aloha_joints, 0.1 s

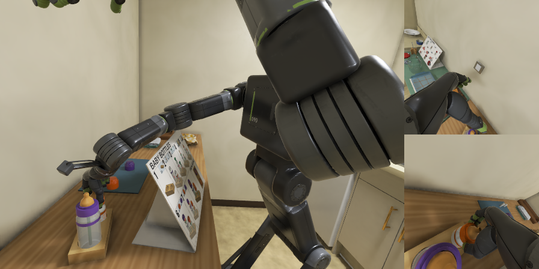R joints 72 -4 -87 44 39 -92 110, 599 -52 920, 0 0 -100, 52 -85 0, 44, tips 14 17 124, 24 76 125, 6 76 125, -10 43 56, -22 42 51. L joints 87 35 -35 102 49 -103 107, 546 190 1405, 54 -61 -58, -69 -71 12, 96, tips 15 12 123, 21 -106 124, 4 -106 125, -13 -107 122, -28 -104 102. Torso joints 390. Base. Camera 474 530 1300, -33 -91 -26, -94 32 9
[1.527, 0.613, -0.607, 1.776, 0.850, -1.804, 1.874, 1.00, 0.015, 0.012, 0.123, 0.021, -0.106, 0.124, 0.004, -0.106, 0.125, -0.013, -0.107, 0.122, -0.028, -0.104, 0.102, 1.256, -0.063, -1.510, 0.772, 0.678, -1.613, 1.914, 0.46, 0.014, 0.017, 0.124, 0.024, 0.076, 0.125, 0.006, 0.076, 0.125, -0.010, 0.043, 0.056, -0.022, 0.042, 0.051, 0.390, 0.000, 0.000, 0.000]

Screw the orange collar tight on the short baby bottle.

[1.527, 0.614, -0.607, 1.775, 0.851, -1.803, 1.873, 1.00, 0.015, 0.012, 0.123, 0.021, -0.106, 0.124, 0.004, -0.106, 0.125, -0.013, -0.107, 0.122, -0.028, -0.104, 0.102, 1.255, -0.064, -1.511, 0.773, 0.679, -1.618, 1.914, 0.30, 0.017, 0.040, 0.119, 0.023, 0.064, 0.123, 0.006, 0.066, 0.123, -0.010, 0.043, 0.055, -0.021, 0.041, 0.051, 0.390, 0.000, 0.000, 0.000]
